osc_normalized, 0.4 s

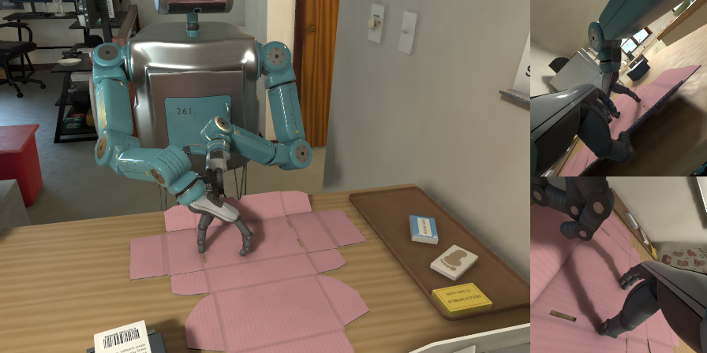R 617 23 15, 15 -2 -99, 23 97 1, 79, tips 12 0 124, 18 97 124, 4 92 125. L 478 21 49, 50 -1 -87, -87 3 -50, 27, tips 16 -18 106, 16 -77 108, 6 -43 75. Base. Camera 1363 -27 593, -87 17 -47, 18 98 1

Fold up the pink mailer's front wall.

[0.000, 0.000, 0.000, 0.000, 0.000, 0.000, -0.59, 0.000, 0.000, 0.000, 0.000, 0.000, 0.000, 0.000, 0.000, 0.000, 0.096, 0.019, 0.062, 0.003, 0.020, -0.004, 0.46, 0.003, 0.006, 0.001, 0.000, 0.000, 0.000, 0.000, 0.000, 0.000, 0.000, 0.000, 0.000]
